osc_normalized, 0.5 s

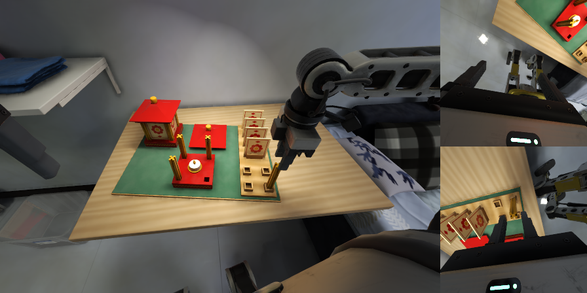R 305 -257 929, 1 1 -100, -93 38 0, 32. L 287 186 1089, 0 0 -100, 0 -100 0, 110. Base. Head -19 46. Camera 116 -27 1236, 66 -23 -72, -33 -94 0

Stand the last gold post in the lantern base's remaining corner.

[0.007, -0.003, -0.141, -0.012, 0.003, 0.001, 0.45, 0.000, 0.000, 0.000, 0.000, 0.000, 0.000, -1.00, 0.000, 0.000, 0.000, 0.000, 0.000]
